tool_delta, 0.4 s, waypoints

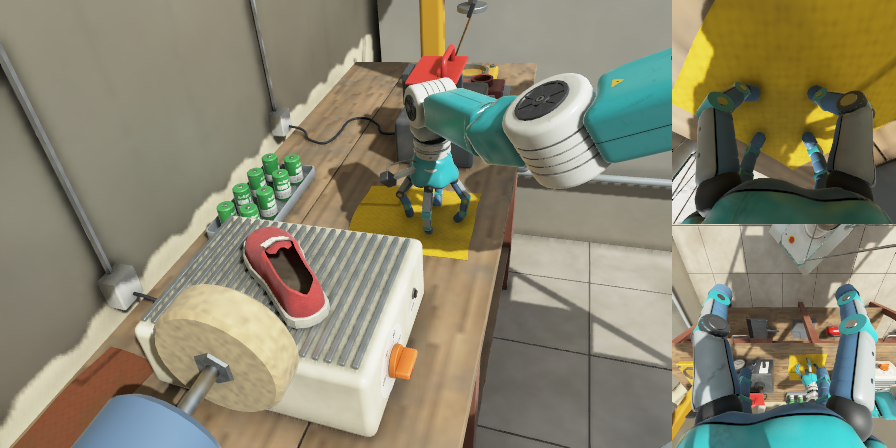R 525 236 754, 0 100 0, -91 0 -41, 126, tips 0 -73 123, 72 0 123, 0 72 123, -72 0 123. L 106 560 779, 0 100 1, -94 0 33, 70, tips 0 41 123, 42 0 123, 0 -42 123, -41 0 123. Camera 1394, -7 58 81, 99 12 0

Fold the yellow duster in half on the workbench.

R501500500500500500500 L500498502500501500499t500500500i500500500m500501501r500500500
